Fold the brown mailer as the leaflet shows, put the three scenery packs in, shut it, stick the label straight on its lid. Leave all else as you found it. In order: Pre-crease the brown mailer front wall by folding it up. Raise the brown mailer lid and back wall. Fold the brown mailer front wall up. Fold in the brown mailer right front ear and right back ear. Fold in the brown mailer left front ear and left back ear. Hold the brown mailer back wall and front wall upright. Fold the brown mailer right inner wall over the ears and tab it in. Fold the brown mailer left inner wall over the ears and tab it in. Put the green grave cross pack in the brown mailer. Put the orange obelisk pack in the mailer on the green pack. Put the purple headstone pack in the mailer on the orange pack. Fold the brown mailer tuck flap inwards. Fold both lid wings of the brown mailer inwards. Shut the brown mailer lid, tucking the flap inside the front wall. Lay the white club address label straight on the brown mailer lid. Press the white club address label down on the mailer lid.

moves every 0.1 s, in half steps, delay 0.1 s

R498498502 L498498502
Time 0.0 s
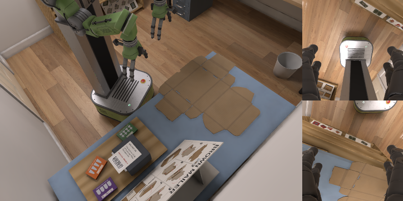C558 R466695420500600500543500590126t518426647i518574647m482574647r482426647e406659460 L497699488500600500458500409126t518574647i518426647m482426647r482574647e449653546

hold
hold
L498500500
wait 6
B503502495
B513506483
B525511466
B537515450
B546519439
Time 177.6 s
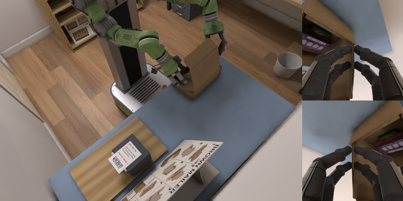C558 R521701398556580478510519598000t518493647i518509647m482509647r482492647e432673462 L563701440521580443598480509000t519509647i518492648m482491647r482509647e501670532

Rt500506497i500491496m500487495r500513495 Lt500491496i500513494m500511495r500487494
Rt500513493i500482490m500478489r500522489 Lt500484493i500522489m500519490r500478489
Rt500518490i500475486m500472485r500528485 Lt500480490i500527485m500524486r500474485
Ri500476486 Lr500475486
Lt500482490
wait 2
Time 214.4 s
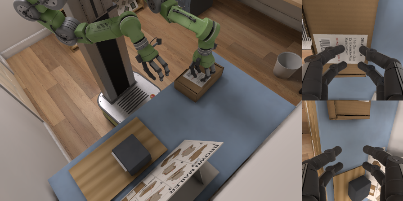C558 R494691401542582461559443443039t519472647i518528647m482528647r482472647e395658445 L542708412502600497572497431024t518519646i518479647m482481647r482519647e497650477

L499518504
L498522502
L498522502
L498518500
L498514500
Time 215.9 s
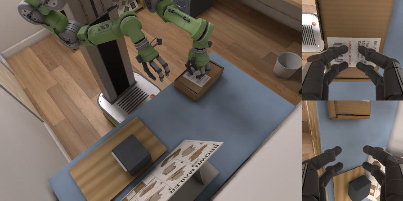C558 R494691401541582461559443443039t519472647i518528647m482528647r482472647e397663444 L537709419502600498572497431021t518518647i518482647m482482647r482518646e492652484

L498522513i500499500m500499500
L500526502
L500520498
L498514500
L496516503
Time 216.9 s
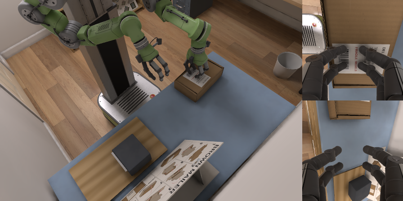C558 R494691401541582461559443443039t519472647i518528647m482528647r482472647e397663444 L537713421502600498572498431022t518519647i518481647m482481647r482519647e492654485

L488476490
L479484485
L477500482
L484512489
L495514495
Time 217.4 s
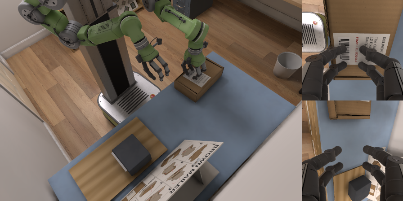C558 R494691401541582461559443443039t519472647i518528647m482528647r482472647e397663444 L533711417502600499572498431023t518520647i518481647m482481647r482520647e491652483

L500516500t500499499
L500516502
L499514504
L497516505
hold
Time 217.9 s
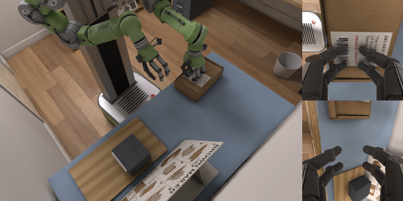C558 R494691401541582461559443443039t519472647i518528647m482528647r482472647e397663444 L533713416502600498572497431022t518519646i518481646m482481646r482519646e491653483

hold
L499506504
L499492504
L503468508
L510444512496500501500r500499500
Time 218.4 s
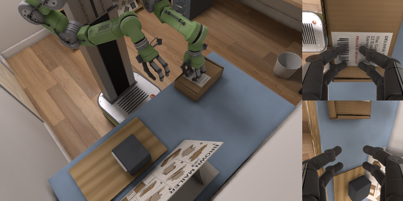C558 R494691401541582461560443443039t519472647i518528647m482528647r482472647e397663444 L533710417502600498572498431022t518519646i518481647m482481647r482520647e491652483

Re500498500 L520436521475498510500t500497499i500506498m500506498r500494498e506494533
L531440525455496520500t500499501i500501500m500501500r500499500
L537444528444494526500t500497499i500505498m500505498r500494498
L540446530444494526500t500501501i500498501m500498501r500502501
L545448537455496520500t500501500
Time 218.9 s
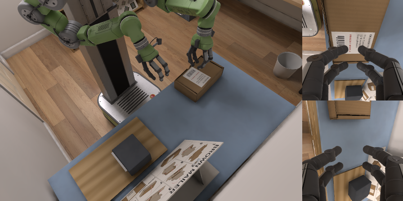C558 R494691401541582461559443443039t519472647i518528647m482528647r482472647e397663444 L540695422487592462576485437016t518516646i518485645m482485645r482515646e492652496

L551450546468498516500r500503501
L557456557483498509500
L558462563
L536476544
L511490518
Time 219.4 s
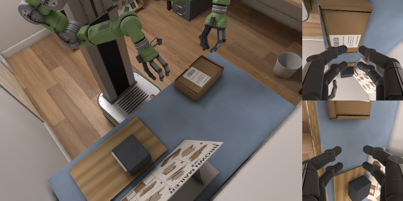C558 R494691401541582461559443443039t519472647i518528647m482528647r482472647e397663444 L554684435482584448578481441020t518518646i518482647m482482647r482518647e498649501

L498498502
hold
hold
hold
L498500500
R496498503
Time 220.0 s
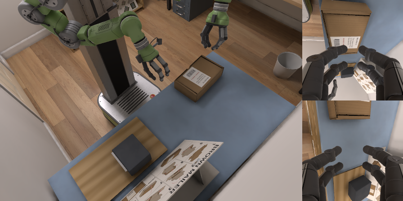C558 R494691401541582461559443443039t519472647i518528647m482528647r482472647e397663444 L554684435482584449578481441020t518518646i518482647m482482647r482518647e498649501

L498500500
hold
hold
hold
hold
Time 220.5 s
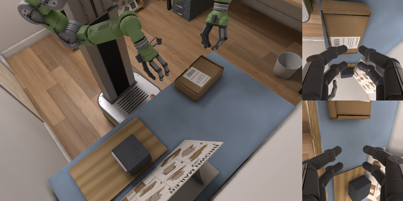C558 R494691401541582461559443443039t519472647i518528647m482528647r482472647e397663444 L554685435482584449578481441020t518518646i518482647m482482647r482518647e498649501

hold
hold
hold
hold
hold
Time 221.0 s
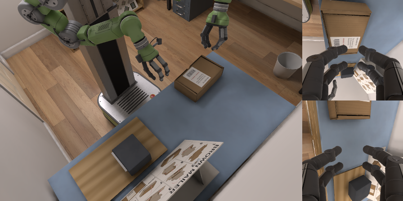C558 R494691401541582461559443443039t519472647i518528647m482528647r482472647e397663444 L554685435482584449578481441020t518518646i518482647m482482647r482518647e498649501

done
